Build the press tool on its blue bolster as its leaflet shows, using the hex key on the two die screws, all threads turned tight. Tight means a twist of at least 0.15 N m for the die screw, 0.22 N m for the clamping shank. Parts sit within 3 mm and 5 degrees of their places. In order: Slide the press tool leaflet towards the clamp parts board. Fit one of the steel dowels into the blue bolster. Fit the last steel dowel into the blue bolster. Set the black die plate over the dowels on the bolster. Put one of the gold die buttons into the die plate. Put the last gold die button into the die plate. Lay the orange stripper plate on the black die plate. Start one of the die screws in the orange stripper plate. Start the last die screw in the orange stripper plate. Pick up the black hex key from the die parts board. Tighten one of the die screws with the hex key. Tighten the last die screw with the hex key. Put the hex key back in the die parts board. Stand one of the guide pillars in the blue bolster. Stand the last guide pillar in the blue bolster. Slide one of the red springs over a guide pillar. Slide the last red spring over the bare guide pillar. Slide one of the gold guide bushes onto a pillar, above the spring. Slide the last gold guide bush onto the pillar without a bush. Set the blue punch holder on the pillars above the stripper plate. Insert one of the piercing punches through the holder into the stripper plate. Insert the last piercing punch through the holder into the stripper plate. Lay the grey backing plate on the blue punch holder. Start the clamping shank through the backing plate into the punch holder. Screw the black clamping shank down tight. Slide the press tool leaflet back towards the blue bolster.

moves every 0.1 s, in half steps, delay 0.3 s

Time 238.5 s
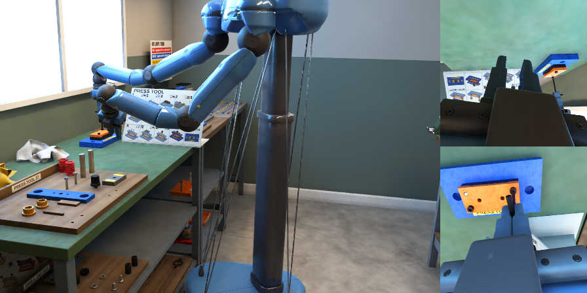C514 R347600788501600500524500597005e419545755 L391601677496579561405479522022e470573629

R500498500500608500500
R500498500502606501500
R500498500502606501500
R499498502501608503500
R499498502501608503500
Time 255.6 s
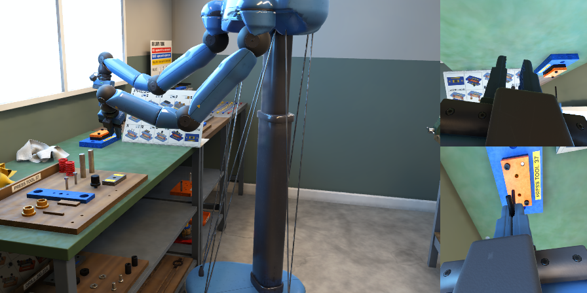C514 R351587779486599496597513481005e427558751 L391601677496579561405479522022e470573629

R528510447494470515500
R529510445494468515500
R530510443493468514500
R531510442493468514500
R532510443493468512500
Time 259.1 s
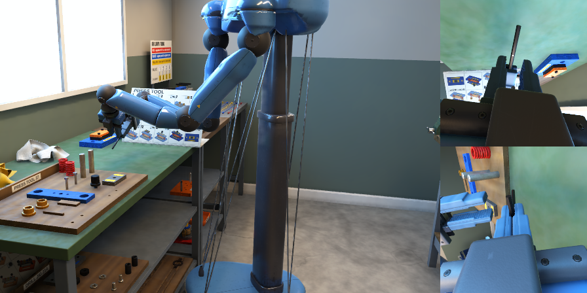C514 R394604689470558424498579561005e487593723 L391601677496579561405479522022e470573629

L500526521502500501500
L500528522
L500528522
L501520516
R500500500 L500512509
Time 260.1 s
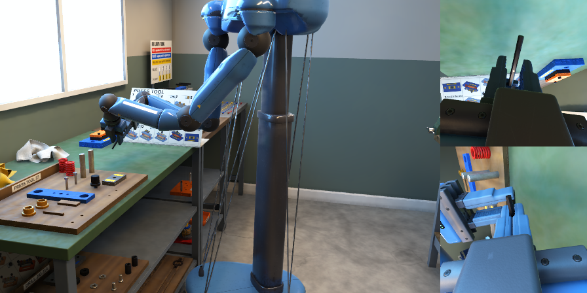C514 R393605689470558424498579561005e487593723 L391610684496579561405479521022e471573632

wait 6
R500498500500500500517
hold
hold
hold
hold
R500500500
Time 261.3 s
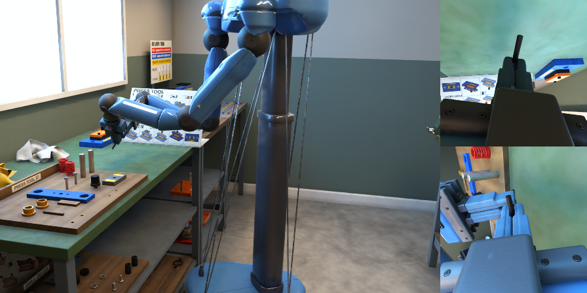C514 R394605689470558424498579561005e487593724 L391609684496579561405479521006e471573632

hold
hold
R502496505
R506490514
R513478527
R517468541
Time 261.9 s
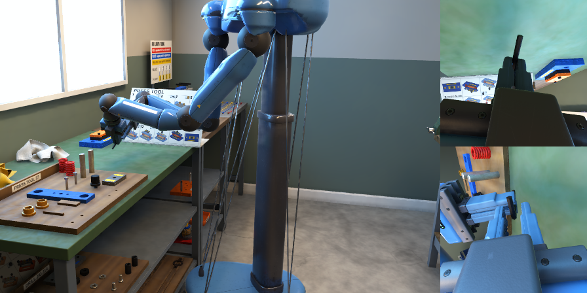C514 R393604689470558424498579561022e487593724 L391610684496579561405479522006e471573632

R517468545508500502500 L503498495
R514478539520500504500 L504498484498500499500
R511488531531500505500 L503500463496500500500
R510492528536502505500 L508502438493498501500
R513496527536502505500 L512500418488496501500
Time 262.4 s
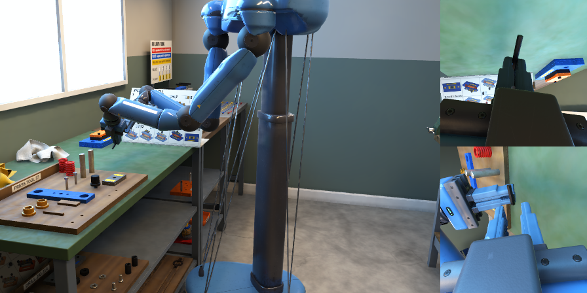C514 R397598698469560426497577563022e487593724 L391609684496579561405479522006e471574632

R516502526538502504500 L513500403486496501500
R516506526538500504500 L514500397486498501500
R517508527537500503500 L512500396486498501500
R516508529537502503500 L512500396484496501500
R516506529537500503500 L512500396484496501500
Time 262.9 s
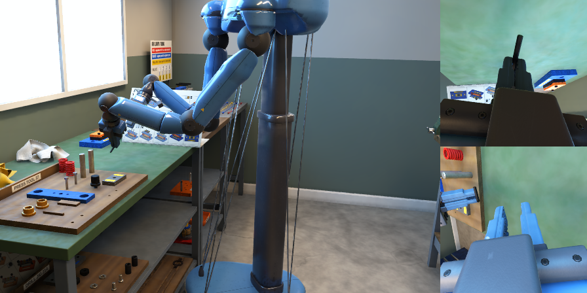C514 R400597706465579449495553585022e487593724 L393610666494584554404480521006e475577626

R517504527537500503500 L515500395486498501500
R517506527537500503500 L515500395486498501500
R515504524532500503500 L514500401487496500500
R510502519526500502500 L510498413487496500500
R507502513517500502500 L507500431488498501500
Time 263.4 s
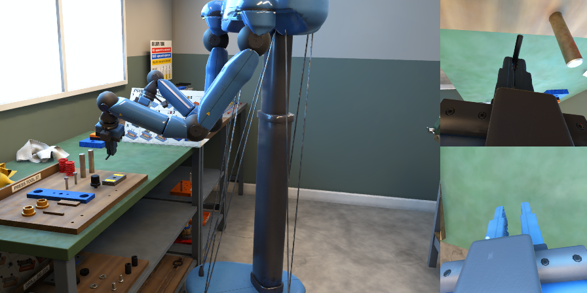C514 R405599714462590479494520598022e491593723 L397610637491590542404481521006e479579617

L504500457493498501500
L503498477
hold
hold
hold
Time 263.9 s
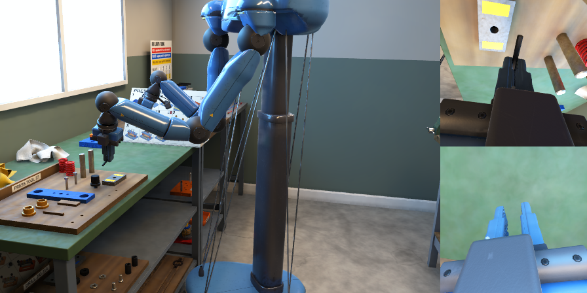C514 R407600718460592498494500600022e495593723 L399610615490594533404482520006e480580611

hold
L500500500 B500501499
B504508490
B511518478
B515524471
B512521476
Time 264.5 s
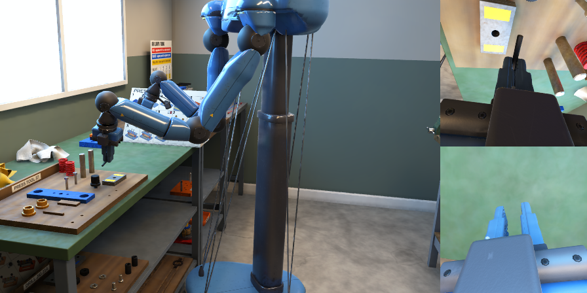C514 R407600718460592498494500600022e495593723 L399610614490594532404482520006e480580610

hold
hold
hold
hold
hold
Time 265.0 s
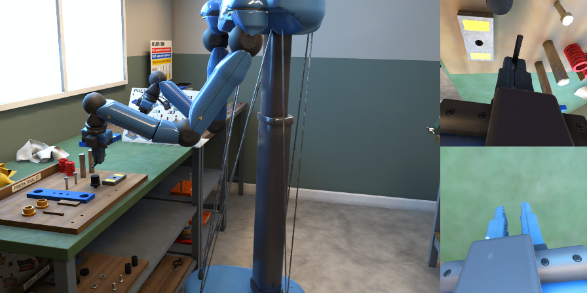C514 R407600714460592502502499600022e496593715 L392611612493594534405483527006e472580604

L497504492500500500500
hold
hold
hold
hold
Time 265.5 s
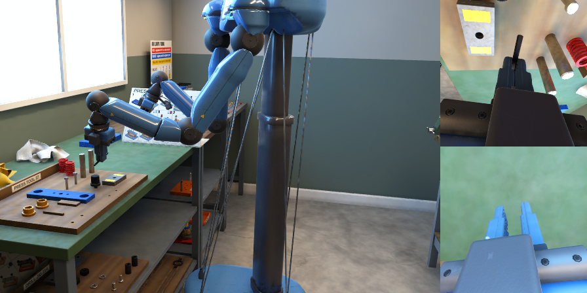C514 R408600717460592501501500600022e496593716 L393610614492594533405482527006e473580605

L500488500500500504500
L497482489498500508500
L494482463495498509500
L492488437492498507500
L491500418488498501500
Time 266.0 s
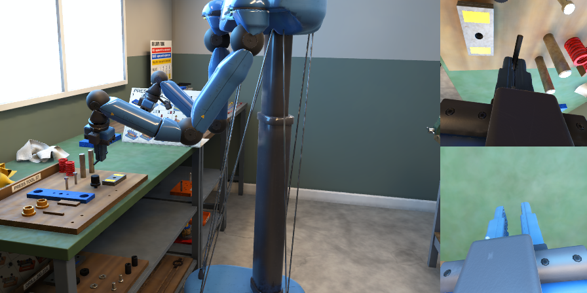C514 R408600717460592501502500600022e496593715 L393608614490594532406480527006e473580604

L490512407485496494500
L490518402486494493500
L491520401487496491500
L492518399487496491500
L492518399486496493500
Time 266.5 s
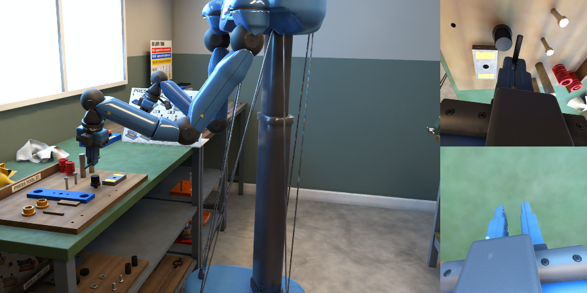C514 R408600717460592501501500600022e496593715 L390608594488597523405482527006e471578599

L492518399486496493500
L493518401486496493500
L490518402486496493500
L491518405485496494500
L492524417488498496500
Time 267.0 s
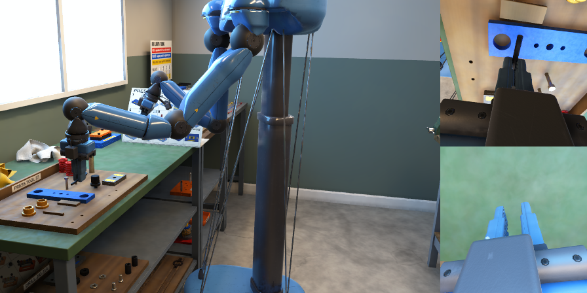C514 R408600717460592501501500600022e496593715 L388614566496599511403493524006e464571589

L495532436492498498500
L496530464494498499500
L498522487
L498512499
hold
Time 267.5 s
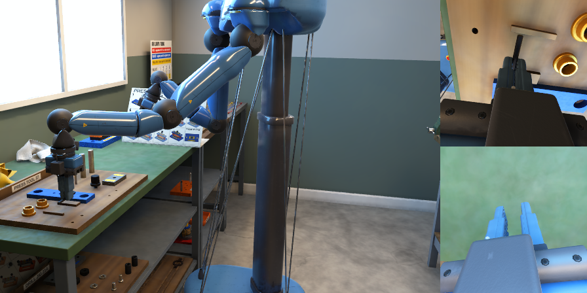C514 R408600717460592501501500600022e496593715 L386621544500600501402500522006e458560580

hold
L502498501
hold
hold
L500506500499500502500
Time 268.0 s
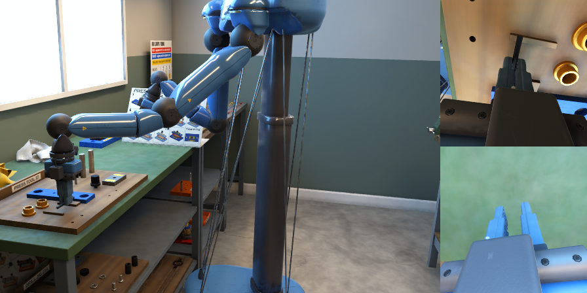C514 R408600717460592501501500600022e496593715 L385623543500600500402500522006e457559579

L498512499
L499514497
L499512497
L500510500
L500504500498500499515
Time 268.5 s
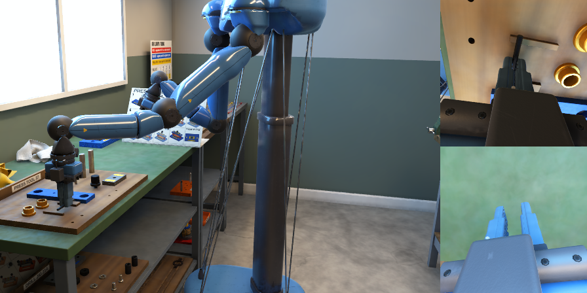C514 R408600717460592501501500600022e496593715 L385625543499600499402500522006e457560579

hold
hold
hold
hold
hold
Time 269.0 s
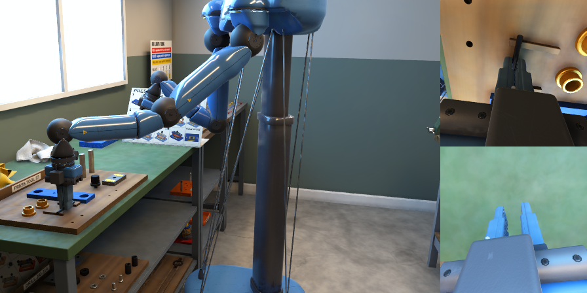C514 R408600717460592501502500600022e496593715 L385627543500600499402500522009e457559579

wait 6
R497498489 L501488498
R491496475500498500500 L503474499
R481494454500494500500 L509454500
R473492436500492500500 L522442500
R466490419501490503500 L554454501499502502500
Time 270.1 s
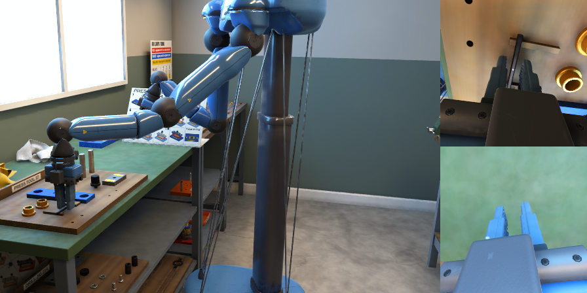C514 R408599716460592501502500600022e496593715 L385626543500600499402500522021e457559579

R463490408499490502512 L583476501
R461488403497490501500 L599498500499502502500
R461486403497488501500 L603512498
R461488403498488499500 L603518498498502504500
R461490403497488496500 L602518499497502505500
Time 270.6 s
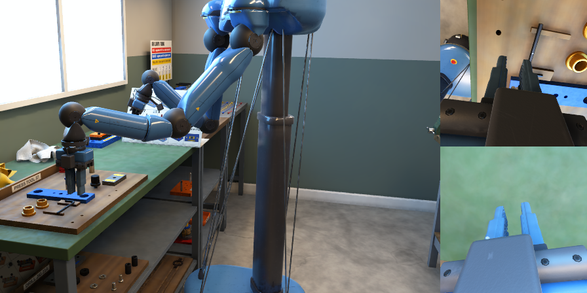C514 R400598697459591498494500600022e485593713 L396615543499600498403499523021e467570582

R461488403498488495500 L604518500
R462488405498488495500 L604518500497500501500
R462488405499488493500 L602520499497502501500
R463490404500488491500 L602520499497502501500
R465496407502488488500 L602518499498502499500
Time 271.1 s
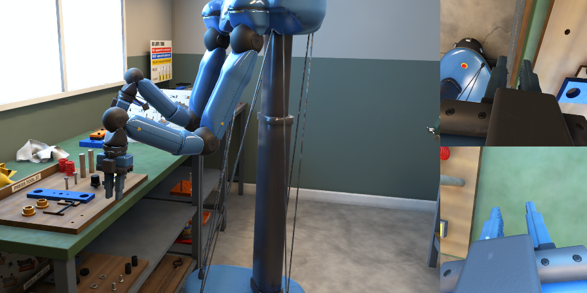C514 R389594670462592493483501599034e468589702 L424618542494600496403496524021e490585589

R467504413504488484500 L602518499
R475526432506492485500 L602516499500500496500
R485546456507494488500 L603516502501502494500
R492544480504496493500 L603516502
R497530496 L601516501503502495500
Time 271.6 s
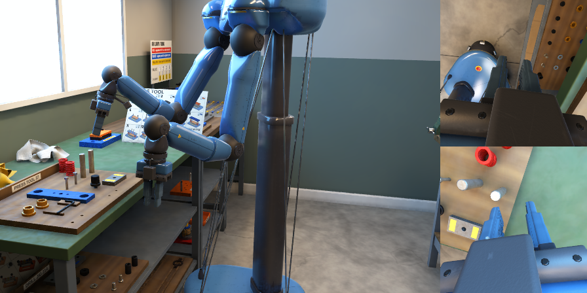C514 R379593644474596491473501596034e452578687 L453624542493600494404495526021e509592599

R499514502498500499500 L591516503505502494500
L578514502505500494500
R500500500 L556510500505500496500
L534506500504500497500
L515502501
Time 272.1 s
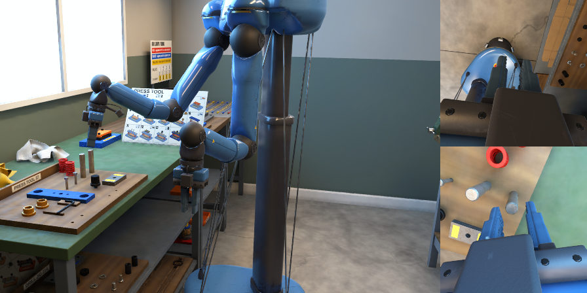C514 R377602638480598494470500595034e449575684 L480628542497600497404498528021e520593610

L504500502501500498500
hold
hold
hold
hold
